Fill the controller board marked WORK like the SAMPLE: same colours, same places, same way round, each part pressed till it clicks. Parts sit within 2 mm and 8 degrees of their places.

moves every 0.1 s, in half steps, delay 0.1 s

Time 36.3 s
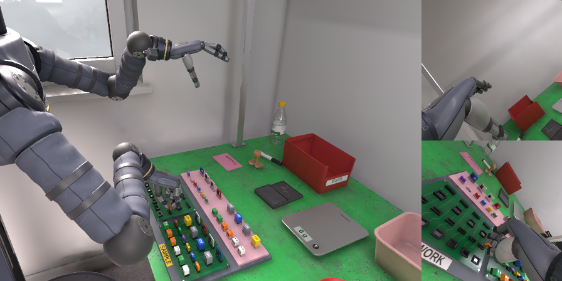C528 R471656439513597481591496541001t515539624i524555625m506555625r490543556l478542551e462611359 L500559480565575513427567485096t515512623i521394624m504394625r487393622l472396602e414588522

R494510502502500490500t503523490i497489495m499489494
R494508500t503524489i497488495m499488493
R498504501t503523490
R500506500500502500500m499488494
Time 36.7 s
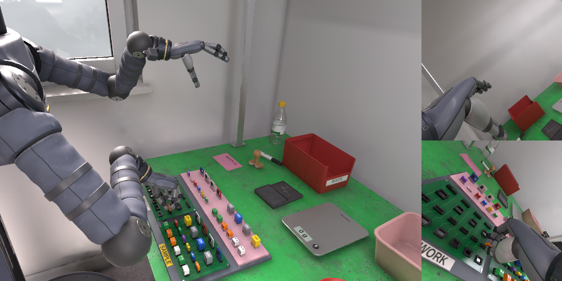C528 R470657439517597482591491541000t515540624i523555625m506554625r490543556l478542551e461612359 L500558480565575513427567485096t515512623i521394624m504394625r487393622l472396602e414588522

R500508500497504499500
R497510503487504495500
R494512507474504489500e501510554
R494514507472504490500
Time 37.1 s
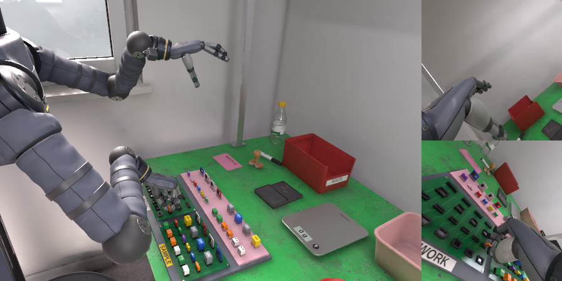C528 R470658439520595476591491539000t515540624i524554625m507554625r490543556l478542551e460613362 L500558479565575513427567485096t515512623i521394624m504394625r487393622l472396602e414588522

R495516504477504492500
R496514502
R497512499496500500500
R497512499498500501500
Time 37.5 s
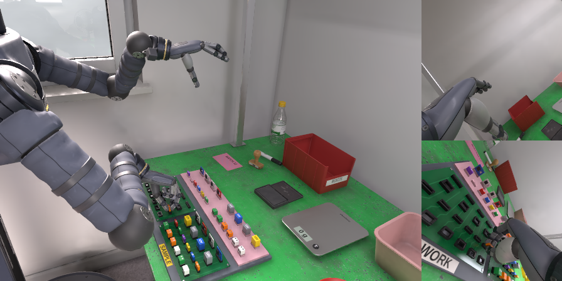C528 R470658440524590464592491538000t514540624i524554625m506555625r490543556l478542551e460614371 L500558480565575513427567485096t515512623i521394624m504394625r487393622l472396602e414588522

hold
Rt506528486i497486494m499485492
R497512497499500498500t508540475i495479489m498479487
R497514497501500497500t509542473i495477489m499478486
